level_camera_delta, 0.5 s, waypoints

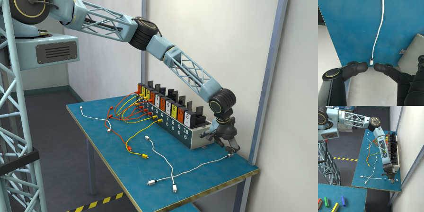R 328 618 1065, 22 93 29, -57 -12 82, 14, tips 0 -20 158, 30 124 157, 0 17 161, -30 124 157. Camera 1493, 1 37 93, 100 -4 0

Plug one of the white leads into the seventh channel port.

R537531541492501500501t500500500i500500500m500499500
